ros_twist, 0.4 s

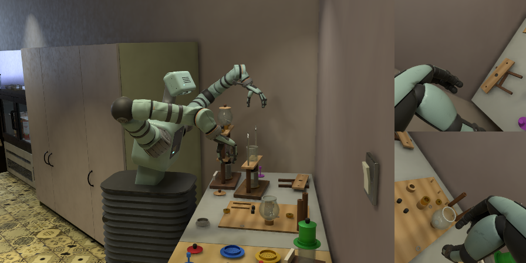R 419 -341 268, 0 2 -100, 97 26 0, 19, tips 13 18 104, 13 61 105, 5 37 62. L 481 335 390, -1 -1 -100, -97 25 1, 68, tips 12 1 105, 18 -80 106, 3 -79 106. Base. Camera 629 -1878 697, -20 96 -20, 98 20 -3

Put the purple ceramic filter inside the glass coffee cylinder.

right_twist: {linear: {x: 0.000, y: 0.001, z: 0.000}, angular: {x: 0.00, y: 0.00, z: 0.00}}
right_gripper: {position: 0.019}
right_thumb: {thumb_x: 0.000, thumb_y: 0.000, thumb_z: 0.000}
right_index: {index_x: 0.000, index_y: 0.000, index_z: 0.000}
right_middle: {middle_x: 0.000, middle_y: 0.000, middle_z: 0.000}
left_twist: {linear: {x: 0.000, y: 0.001, z: 0.000}, angular: {x: 0.00, y: 0.00, z: 0.00}}
left_gripper: {position: 0.069}
left_thumb: {thumb_x: 0.000, thumb_y: 0.000, thumb_z: 0.000}
left_index: {index_x: 0.000, index_y: 0.000, index_z: 0.000}
left_middle: {middle_x: 0.000, middle_y: 0.000, middle_z: 0.000}
cmd_vel: {linear: {x: 0.011, y: 0.199}, angular: {z: 0.000}}
